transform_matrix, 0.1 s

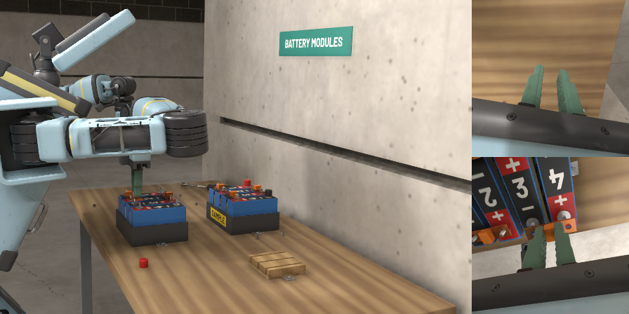R 328 -102 142, -1 -1 -100, -1 -100 1, 13. L 408 382 196, 0 0 -100, 29 96 0, 20. Base. Camera -38 -1511 495, 42 89 -17, 91 -42 3
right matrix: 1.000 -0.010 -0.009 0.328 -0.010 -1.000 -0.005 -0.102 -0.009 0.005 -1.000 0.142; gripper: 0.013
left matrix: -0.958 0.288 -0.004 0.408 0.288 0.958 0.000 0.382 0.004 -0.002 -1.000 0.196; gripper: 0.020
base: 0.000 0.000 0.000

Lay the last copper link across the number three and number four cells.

right matrix: 1.000 -0.007 -0.008 0.328 -0.007 -1.000 -0.001 -0.100 -0.008 0.001 -1.000 0.142; gripper: 0.000
left matrix: -0.958 0.288 -0.004 0.408 0.288 0.958 -0.001 0.382 0.004 -0.002 -1.000 0.196
